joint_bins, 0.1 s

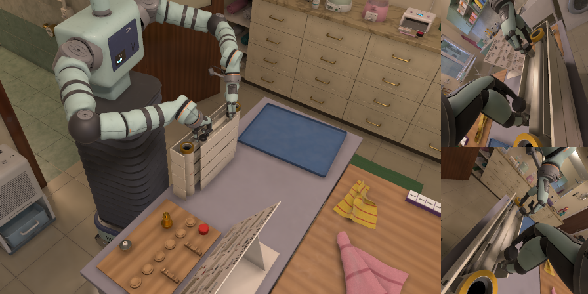R joints 64 65 -68 107 106 -55 1, 451 -152 1098, -1 -1 -100, 42 91 -1, 22, tips 13 15 105, 13 63 105, 5 37 61. L joints 68 39 -63 92 93 -66 21, 494 15 1099, 0 2 -100, -48 88 1, 21, tips 13 -16 104, 12 -64 105, 5 -37 61. Torso joints 407. Base. Camera 821 -1034 1968, -23 68 -69, 93 36 4

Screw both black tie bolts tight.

129 118 132 109 160 98 86 72 128 128 128 128 128 128 128 128 128 130 125 124 137 105 108 193 69 128 128 128 128 128 128 128 128 128 128 128 128 128
